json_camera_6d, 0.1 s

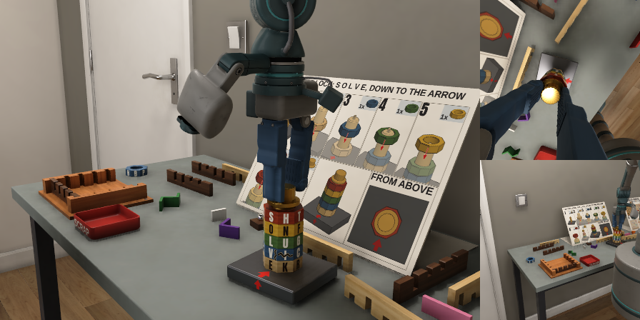R 50 42 680, -1 97 24, -69 17 -71, 31. Base. Camera 340, 0 -97 -24
{"arm": {"position": [0.050, 0.042, 0.680], "rotation": [0.727, 0.173, -0.665, -0.687, 0.171, -0.706], "gripper": 0.031}, "base": [0.000, 0.000, 0.000]}

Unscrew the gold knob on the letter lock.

{"arm": {"position": [0.055, 0.043, 0.678], "rotation": [0.907, 0.099, -0.409, -0.421, 0.211, -0.882], "gripper": 0.000}, "base": [0.000, 0.000, 0.000]}
